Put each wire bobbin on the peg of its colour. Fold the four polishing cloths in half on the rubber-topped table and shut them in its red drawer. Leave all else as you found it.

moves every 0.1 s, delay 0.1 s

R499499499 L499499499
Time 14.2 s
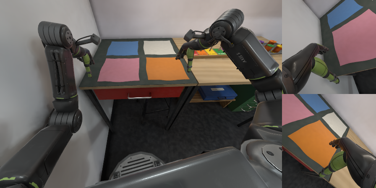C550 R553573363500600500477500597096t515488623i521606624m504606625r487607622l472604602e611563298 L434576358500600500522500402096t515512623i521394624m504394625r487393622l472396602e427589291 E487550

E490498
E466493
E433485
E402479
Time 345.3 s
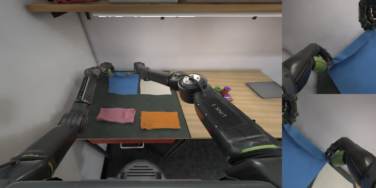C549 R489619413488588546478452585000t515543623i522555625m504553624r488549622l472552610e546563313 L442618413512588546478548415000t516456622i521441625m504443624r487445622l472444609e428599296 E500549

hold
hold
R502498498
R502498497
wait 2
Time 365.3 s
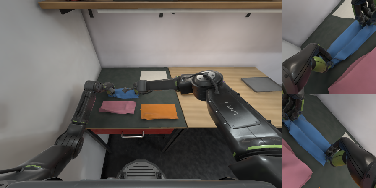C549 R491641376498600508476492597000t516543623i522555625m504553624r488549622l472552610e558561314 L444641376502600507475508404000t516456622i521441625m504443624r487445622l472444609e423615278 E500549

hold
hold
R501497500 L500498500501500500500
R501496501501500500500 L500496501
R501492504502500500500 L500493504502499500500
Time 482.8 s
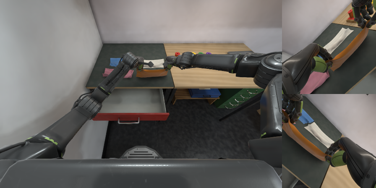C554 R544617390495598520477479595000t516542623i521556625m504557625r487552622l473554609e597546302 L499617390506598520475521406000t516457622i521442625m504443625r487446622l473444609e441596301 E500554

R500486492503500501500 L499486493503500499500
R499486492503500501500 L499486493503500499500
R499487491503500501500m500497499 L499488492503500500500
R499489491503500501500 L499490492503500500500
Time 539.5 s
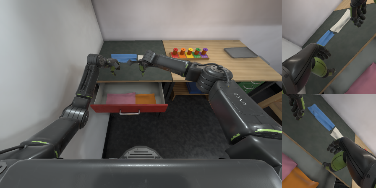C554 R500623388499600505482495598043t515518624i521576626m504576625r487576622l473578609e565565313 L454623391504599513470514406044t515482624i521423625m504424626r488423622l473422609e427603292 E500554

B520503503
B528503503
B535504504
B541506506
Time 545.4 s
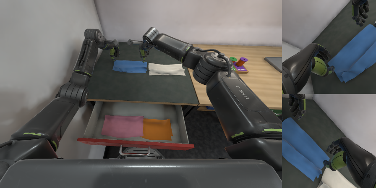C554 R502603400499600505481495598030t515525624i521570625m504571625r487570622l473573609e557555315 L455603404502600507469507405029t515474624i521429625m504429625r488429622l473427609e431581308 E500554

R502508507r500499500l500499500 L502507507t500495499i500503500m500501500r500501500
R502508506t500504499i500498499m500498499 L502507506499500501500t500501501i500499501m500500501
R501507505500500500500t500501500i500499500m500499500 L501506505t500495500i500501500m500502500
R501506503 L501506503t500504501m500501500
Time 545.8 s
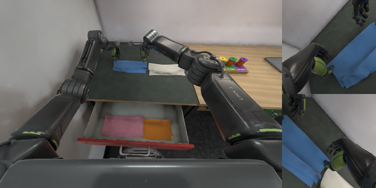C554 R502607404499600505481495598029t515525624i521569625m504570625r487569622l473572609e553557315 L456607408502600505469505405026t515472623i521431625m504430625r488430622l473428609e434577310 E500554

R501505501 L500505501
R501504499i500501500 L501504500
R501504498 L501503499
hold
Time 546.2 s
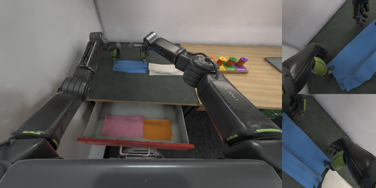C554 R502610406499600505481495598028t515525624i521568625m504569625r487569622l473572609e550558315 L456609409502600505469505405029t515475624i521431625m504431625r488430622l473428609e436576311 E500554

R501500499 L500500499
hold
R501499498
hold
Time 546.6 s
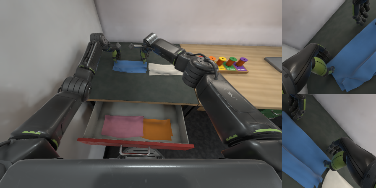C554 R502611406499600505481495598029t515525624i521569625m504569625r487569622l473572609e549558315 L456610410501600505469505405029t515475624i521431625m504431625r488430622l473428609e436576311 E500554

hold
R501499498 L501499498
R501500498 L501500498
R501501498 L501501498
R501502498 L500502498
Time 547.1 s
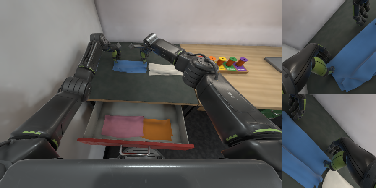C554 R502611406499600505481495598029t515525624i521569625m504569625r487569622l473572609e550559315 L456611410502600505469505405029t515475624i521431625m504431625r488430622l473428609e436576311 E500554

R500503498 L500503498
R500504498 L500504499
R501504498 L501504499
R501503498 L501503498
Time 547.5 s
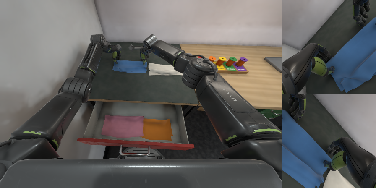C554 R502613406499600505481495598029t515525624i521569625m504569625r487569622l473572609e549559315 L456612410501600505469505405029t515475624i521431625m504431625r488430622l473428609e436577311 E500554

R501502498499500500500 L501503498499500500500
R500502497 L500502498
R500502497 L500501498
L500502498
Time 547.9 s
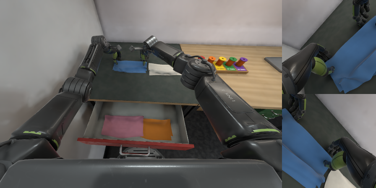C554 R502615406499600504481496598029t515525624i521569625m504569625r487569622l473572609e548560315 L456614410502600504469504405029t515475624i521431625m504431625r488430622l473428609e436577311 E500554

Rt501498501
hold
hold
Rt501502500i500498500m500499500r500494500l500493500 Lt500498500r500506500l499506500
Rt501507498i500496499m500497499 Lt501492499i500503500m500502500
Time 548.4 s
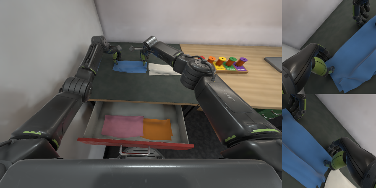C554 R502615406499600504481496598028t515526624i521569625m504569625r487569622l473572609e548560315 L456614410502600504469504405028t515475624i521431625m504431625r488430622l473428609e436577311 E500554

Rt501503500i500498500m500499500l500495500 Lt501487497i500506499m500503499l500505500
Rt501508498i500497499m500498499l500498500 Lt501486497i500507499m500504499
Rt500499500i500501500m500501500r500499500 Lt501489497i500506499m500504499r500502500l500502500
Rt501505499i500497500m500498500r500499500l500499500 Lr500502500l500502500
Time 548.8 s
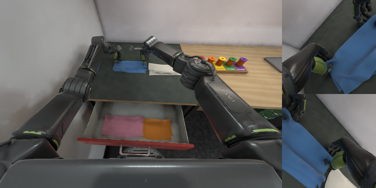C554 R502615406499600504481496598021t515530623i521566625m504567625r487563622l473565610e548560315 L456614410502600504469504405012t516463622i521437624m504434624r488436622l473434609e436577311 E500554

Rt501509498i500495499m500497500 Lt500496499i500504499m500503500r500503500l500503500
Rt501511497 Lt500499500l500503500
Rt501510497i500495498m500497499r500498500l500498500 Lt500502501i500501500r500502500
Rt500505499i500497500m500498500 Lt499504502i500499501r500502500l500502500
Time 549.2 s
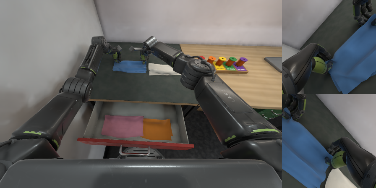C554 R502616406499600504481496598009t516539621i521561624m504564625r487562622l473565610e548560315 L456615410502600504469504405005t516459621i521440624m504437624r488439622l473437609e436577311 E500554

Rm500498500r500498500l500498500 Lt499503501i500500501
Rt500502500i500498500m500498500 Lt500498500i500502500m500502500r500502500l500502500
Rt500503499i500497499m500497499r500498500l500498500 Lt500498499
Rt500504499i500496499r500497500l500497500 Lt500495499i500504499m500503500
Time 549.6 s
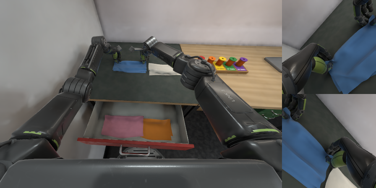C554 R502616406499600504481496598004t516541621i521559624m504562624r487560622l472562609e548560315 L456614410502600504469504405006t516460622i521440624m504439624r488441622l473439609e436577311 E500554

Lt500494499i499504499r500501500l500501500
Rm500499500
Rt500503499m500498500 Li500504499m500502499r500502500l500502500
Ri500496499r500499500l500499500 Lt500498500m500502500r500502500l500502500
Lt500501500i500502500m500501500r500502500
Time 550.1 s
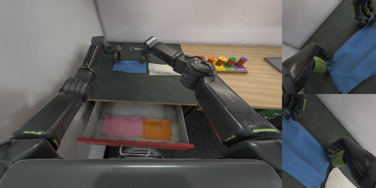C554 R502616406499600504481496598001t516543621i521558624m504559624r487557622l472560609e548560315 L456614410502600504469504405002t516458622i521441624m504441624r488443622l473441609e436577311 E500554

Rt500502500i500497499 Lt499503501l500501500
Rt500500501r500499500l500499500 Lt499503501i500501500r500501500l500501500
Rt499499501i500499500m500500501 Lt499504501
Rt499498501
Rt500501500i500497500m500499500r500499500l500499500 Lt499500500i500502500r500501500
Rt500506498i500494499m500497499 Lt500495499i500504499m500502500
Rr500498500l500499500 Lt500491497i499506498m500503499
Rt500507498i499494498m500497499l500498500 Ll500501500
Ri499494498 Lt500492497r500501500
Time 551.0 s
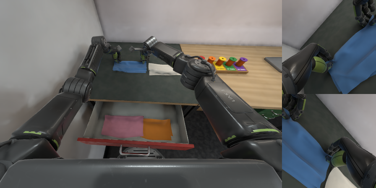C554 R502615406499600504481496598001t516542622i521558625m504558624r487555622l472557609e548560315 L456614410502600504469504405002t516459623i521442625m504442624r488446622l473443609e436577311 E500554

Li500506498
Ri500493498m500497499r500499500
Rt500507497
Rl500499500
Rm501496499
hold
Rt500508497
Rm500497499r500499500
hold
L500499498
R501499498
R501497497501500500500 L500497498501500500500
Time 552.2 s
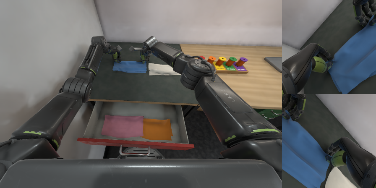C554 R502615406499600504481496598000t516543622i521558625m504557625r487553622l472555609e548560315 L456614410502600504469504405000t516458622i521442625m504444624r488446622l473444609e436577311 E500554

R500495496 L500494497502500500500
R500492496502500501500i499493498 L500492496502500500500
R500490496 L500491495502500499500
R501490495502500500500 L501490495503500499500
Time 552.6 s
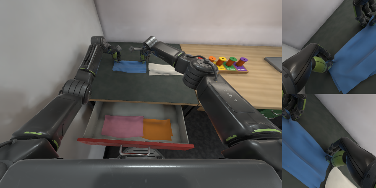C554 R502614405499600506481494598000t516543622i521557625m504557625r487553622l472555609e551560315 L456613409502600506469506405000t516458622i521442624m504444624r488446622l473444609e435579310 E500554

R501490495502500500500m500497499 L500490495503500499500
R501490495502500501500i500493497 L500490495502500499500
R500490494502500501500 L500490494502500499500
R501490494502500500500 L500491494503500499500
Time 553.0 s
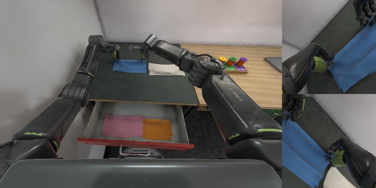C554 R502610404498600509481491598000t516543622i521557625m504556625r487552622l472555609e556558315 L456609407503599510469511405000t516458622i521443624m504444624r488446622l473444609e433582308 E500554

R500491495502500500500 L500491494503500499500
R500492496 L500492495
R500495497 L500495497501500500500
R501497498
